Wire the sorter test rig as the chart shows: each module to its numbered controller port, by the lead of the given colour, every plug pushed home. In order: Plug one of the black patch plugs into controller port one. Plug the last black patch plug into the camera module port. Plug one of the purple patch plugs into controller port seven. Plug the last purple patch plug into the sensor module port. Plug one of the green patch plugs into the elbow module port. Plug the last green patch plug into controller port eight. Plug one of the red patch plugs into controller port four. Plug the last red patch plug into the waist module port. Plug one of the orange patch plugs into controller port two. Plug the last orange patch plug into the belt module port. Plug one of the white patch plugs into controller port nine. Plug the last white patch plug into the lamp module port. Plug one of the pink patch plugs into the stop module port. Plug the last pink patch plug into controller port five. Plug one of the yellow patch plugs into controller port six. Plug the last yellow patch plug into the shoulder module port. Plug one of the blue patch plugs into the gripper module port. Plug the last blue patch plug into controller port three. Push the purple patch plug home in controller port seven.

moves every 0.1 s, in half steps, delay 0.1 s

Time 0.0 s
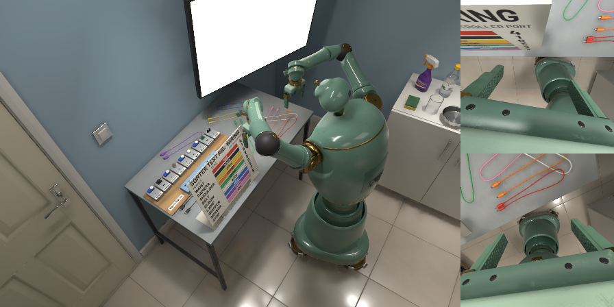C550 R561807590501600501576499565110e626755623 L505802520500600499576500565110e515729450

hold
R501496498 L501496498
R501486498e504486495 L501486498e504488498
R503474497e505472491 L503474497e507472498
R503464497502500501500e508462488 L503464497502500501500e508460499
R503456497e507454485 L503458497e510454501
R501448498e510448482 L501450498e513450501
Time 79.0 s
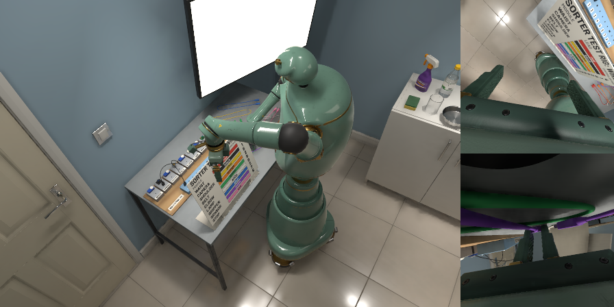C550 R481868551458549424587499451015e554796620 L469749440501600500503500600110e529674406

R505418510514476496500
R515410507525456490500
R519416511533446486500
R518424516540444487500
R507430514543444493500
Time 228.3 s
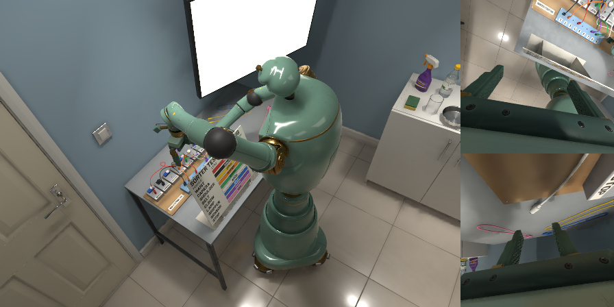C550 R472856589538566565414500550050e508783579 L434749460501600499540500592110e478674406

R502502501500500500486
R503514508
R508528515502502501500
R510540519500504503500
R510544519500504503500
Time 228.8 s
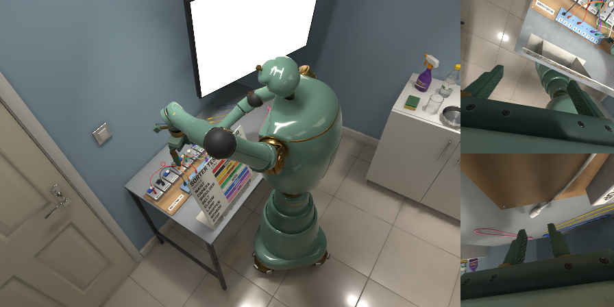C550 R473859591538565565414500551036e509784578 L434749460501600500540500592110e478674406

R508538512
R503528505500502500500
R502520501
R500514500
hold
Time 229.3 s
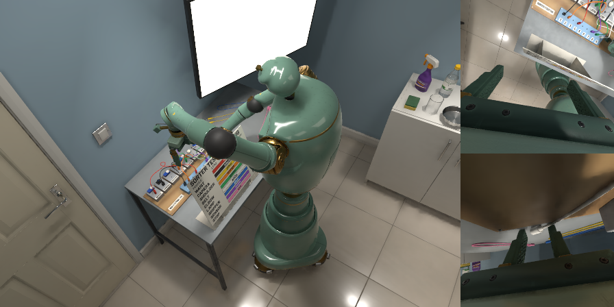C550 R474868594540565564415500553036e508788571 L434749460501600500540500592110e478674406

R500504500499498502464
hold
hold
hold
hold
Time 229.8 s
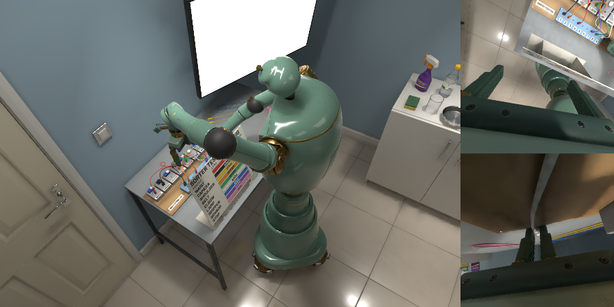C550 R474869593539565565415499552011e508788570 L434749460501600500540500592110e478674406

hold
R500476497
R498446496496502505500
R497428495480508514500
R498424490462514525500
R495418488451520535500
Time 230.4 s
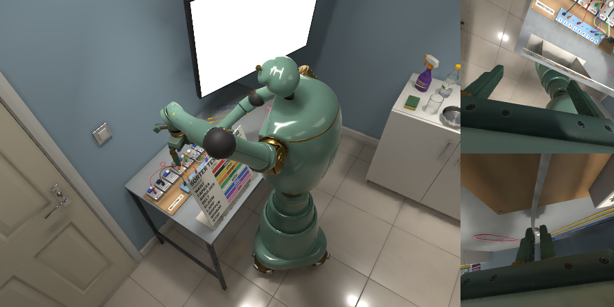C550 R474862593538569562415498553011e512784584 L434749460501600500540500592110e478674406

R495418485449524538500
R490412484450528539500
R484404478453530542500
R465404464463536537500
R440412448472542532500
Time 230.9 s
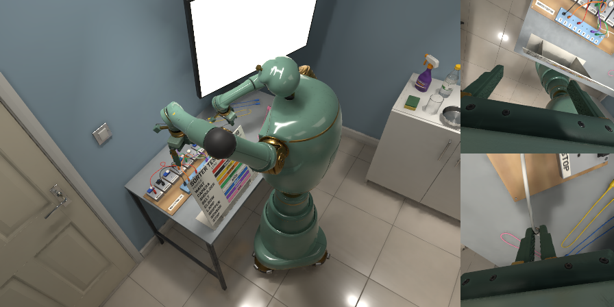C550 R472840589517596520428498570011e529773609 L434749460501600500540500592110e478674406

R419438432484544521500
R405466423494544510500
R398486422496544507500
R394492427495544512500
R388494434495544524500
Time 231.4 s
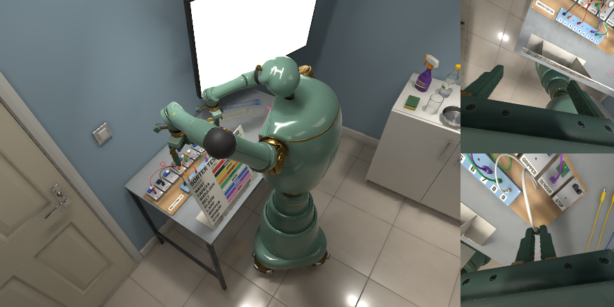C550 R450824571500600500464500593011e516768602 L434749460501600499540500592110e478674406

R384496439494542540500
R387510447495536554500
R398528456497530561500
R420552470499524562500
R445576484503520558500
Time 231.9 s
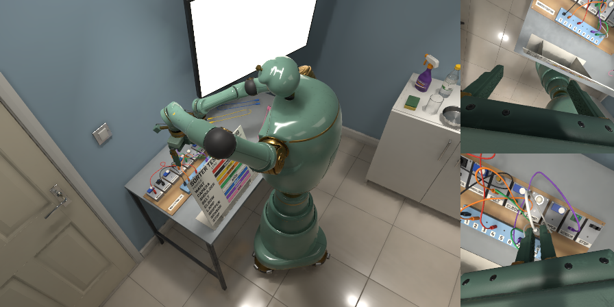C550 R420826555465594500499500600011e505773586 L434749460501600499540500592110e478674407

R474588493503510540500
R494588498
R502574501
R504558501
R504532501
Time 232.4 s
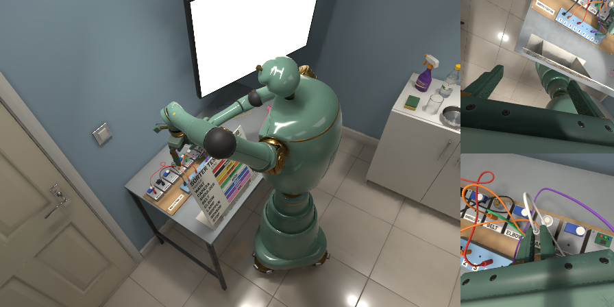C550 R413845553441581505508500600011e510785579 L434749460501600499540500592110e478674406

hold
R502502501
hold
hold
hold
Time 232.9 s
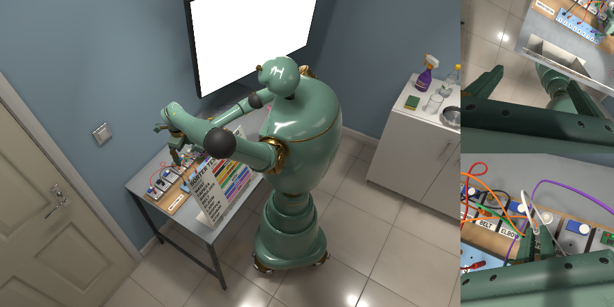C550 R413851553441581505508500600011e510786577 L434749460501600500540500592110e478674406

R502506501498500496500
R502512504497500492500
R500514503
R500514503
R502512501
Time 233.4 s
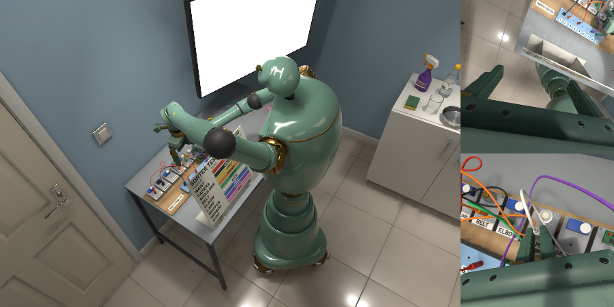C550 R413854553444583503508501600011e509786576 L434749460501600500540500592110e478674406

R501512498
R501512498
R500512500
hold
hold
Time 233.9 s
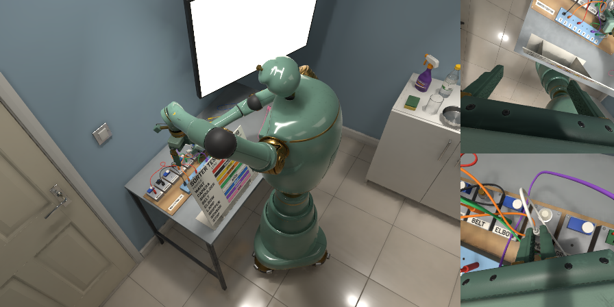C550 R413856553444583504508501600011e508786574 L434749460501600500540500592110e478674406

hold
R502510501
R503514500
R503518500
R503520500500500497500
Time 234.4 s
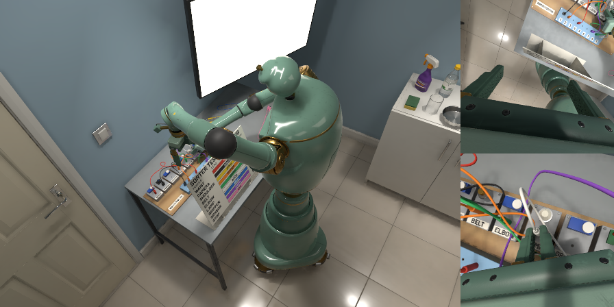C550 R413857553443582504508501600010e508787574 L434749460501600500540500592110e478674406

hold
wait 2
R501506498
R501500498500500497518
R501498498
hold
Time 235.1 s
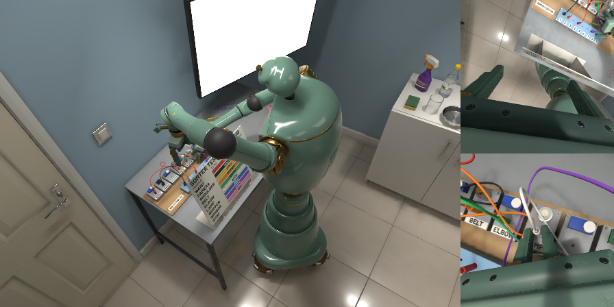C550 R413858553444583504508501600028e508787573 L434749460501600499540500592110e478675406

hold
R502498501
R506492500
R511482499e510498525
R521468500e517496539
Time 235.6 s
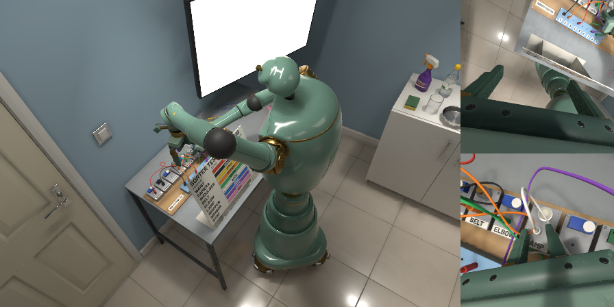C550 R413857553445583504508501600028e509787574 L434749460501600500540500592110e478674406

R528450498500500500538
R534424498
R537402497
R537390503507496495500
R541396514514494491500
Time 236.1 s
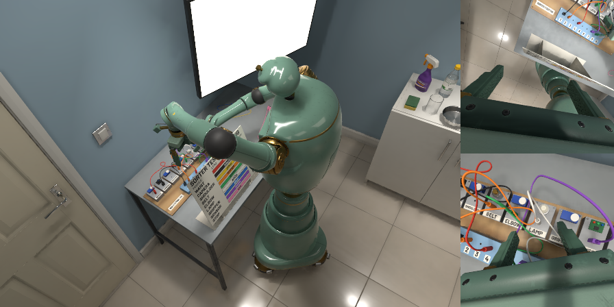C550 R421840553444583504508501600066e515785586 L434749460501600500540500592110e478675406

R558426537517492486500e514464552
R581462560519490482500
R592494574521488479500
R595514577525488477500
R596522578525486474500
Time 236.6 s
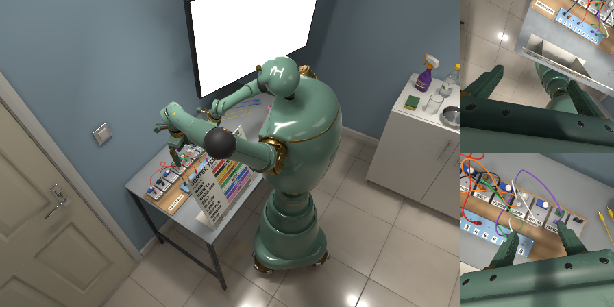C550 R438825564454588513499485599066e522778601 L434749460501600500540500592110e478675406

R595524580525484474500
R596524581525482471500
R598522580525482468500
R598522580526482467500
R596522581526480467500
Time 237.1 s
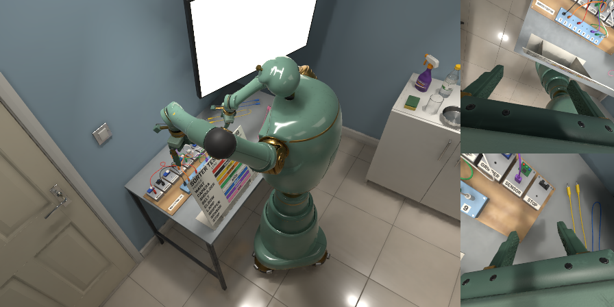C550 R464831585472592528479465591066e537773613 L434749460501600500540500592110e478675406

R599522581526480464500
R599520581526478461500
R598518580524478460500
R596518581523476459500e544476517
R596518581522476456500e541478514
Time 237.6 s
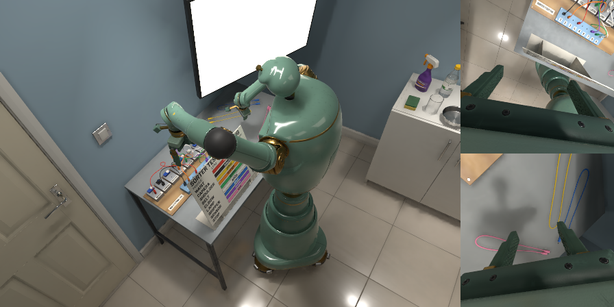C550 R489836606494589546449457575066e552768619 L434749460501600500540500592110e478674406

R598518582524476454500e539482510
R598518580522476453500
R596516578521474452500
R593522579521474449500
R586528578521476449500
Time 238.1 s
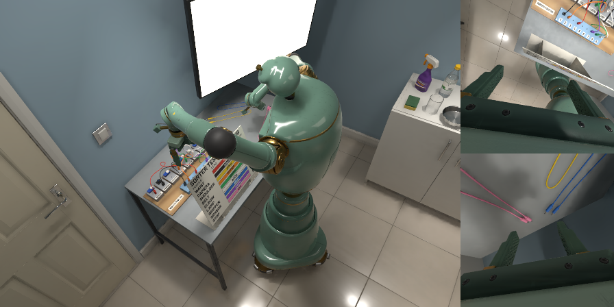C550 R515842628515575564419472551066e562763622 L434749460501600500540500592110e478674406

R568540565517478453500
R545548549513482461500
R523548531507490477500
R510542519502496491500
R503526508
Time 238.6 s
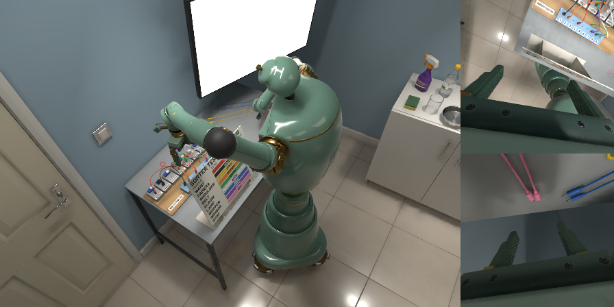C550 R530852644528557577406500534066e563768620 L434749460501600500540500592110e478674406

hold
hold
hold
R494508495499500502460
R488516492500498503460
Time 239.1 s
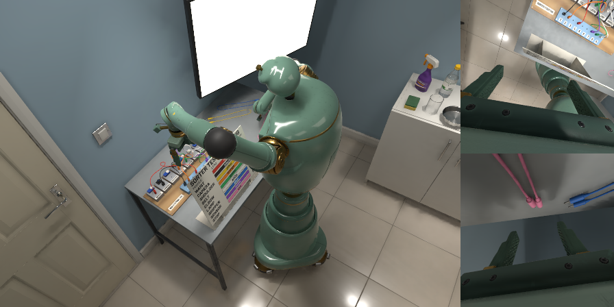C550 R531856645527557577406500533066e562770619 L434749460501600500540500592110e478674406

R485522490500496503460
R485526487499496502473
R486528488500496500500
R488528490502496501500
R491526492e481514491
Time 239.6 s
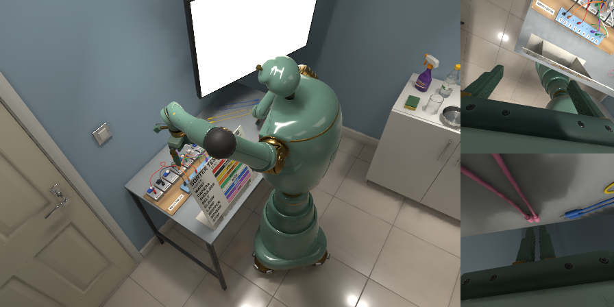C550 R527863642524557578405499530009e558775616 L434749460501600499540500592110e478674406

R495524496
R498520499
R501516498499500502506
R503508500
R504502501500500500509
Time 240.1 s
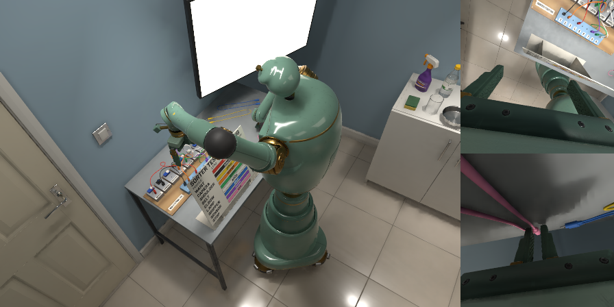C550 R526868641523558578405498530015e554778614 L434749460501600500540500592110e478675406

R507500504
R508500507500500500505
R509498514
R511498518
R510500522
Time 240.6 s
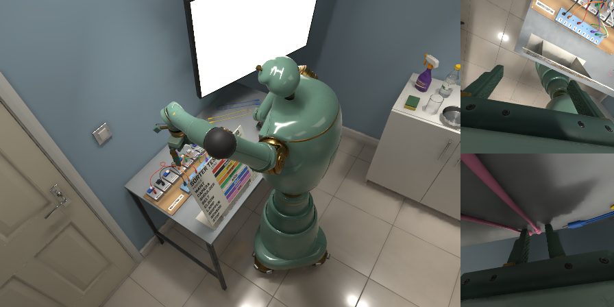C550 R528868643523558578404498530027e555778614 L434749460501600500540500592110e478675406

R509500523
R507498522
R506498521500500500494
R501500514
R498500506
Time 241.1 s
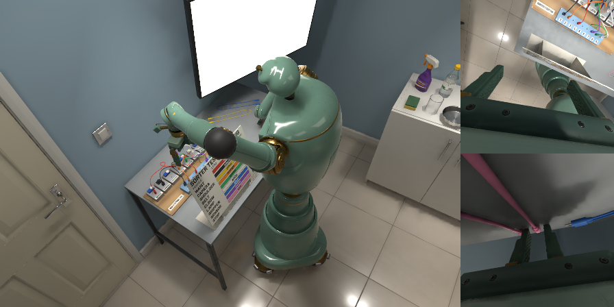C550 R530868649524557578405499530021e557776615 L434749460501600500540500592110e478675406

hold
R498498499
hold
hold
hold
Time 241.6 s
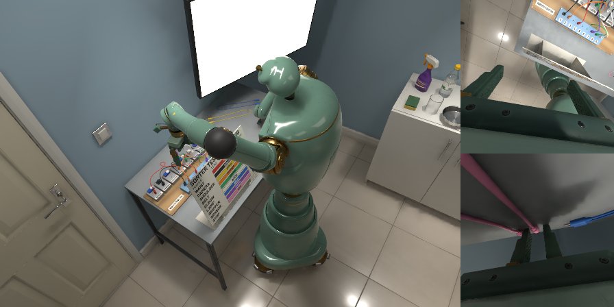C550 R529868649523558578404499530021e557776615 L434749460501600500540500592110e478675406

hold
hold
R501504498498500499500
R504508498498500499479
R504508498
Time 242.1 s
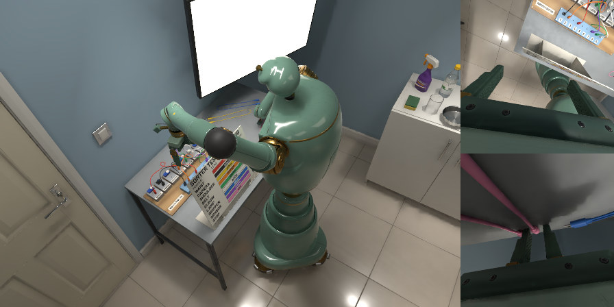C550 R529869649524558578404499530021e556777615 L434749460501600500540500592110e478675406

hold
hold
hold
hold
R500478494
R496448489496502502500
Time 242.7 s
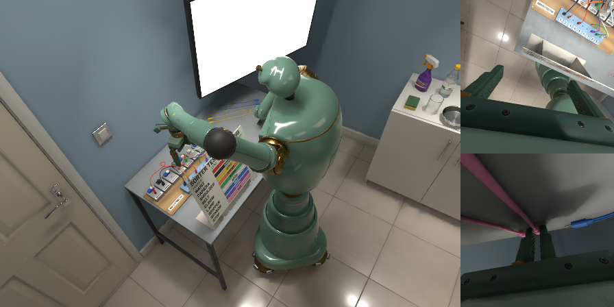C550 R530869649524558578404499530011e556777615 L434749460501600500540500592110e478675406

R494418482489512504500
R495402469481522507500
R492400448474530512500
R486414427470534513500e517444520
R481438406467538516500
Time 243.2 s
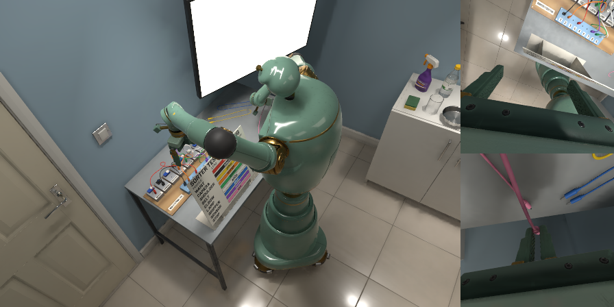C550 R528846640530571563411498545011e565763622 L434749460501600499540500592110e478675406

R475458388466542521500
R469472380466546526500
R459478382467546529500
R440478395468546533500
R420478412471548536500
